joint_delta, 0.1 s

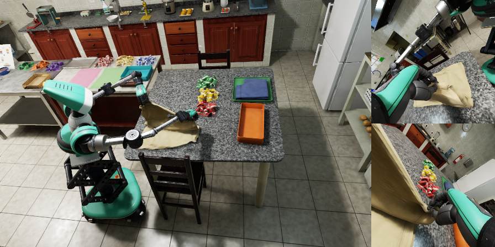R joints 100 32 -83 39 115 -50 -51, 776 -244 922, 26 7 -96, 69 69 23, 0, tips 12 49 120, 25 54 125, 3 60 126, -13 51 122, -28 53 109. L joints 91 33 -55 84 115 -88 -56, 517 42 1021, 4 -19 -98, 31 93 -17, 0, tips 18 -50 121, 25 -59 126, 4 -55 125, -13 -52 122, -27 -55 110. Torso joints 176. Base. Camera 273 -1462 2109, 26 69 -68, 88 -45 -13

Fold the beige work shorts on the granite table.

R498501501499500501497500t507525485i494481491m502487494r500500499l500500500 L493504500508497506499500t502474484i494524490m501508496r500501500l500502500 B500500500
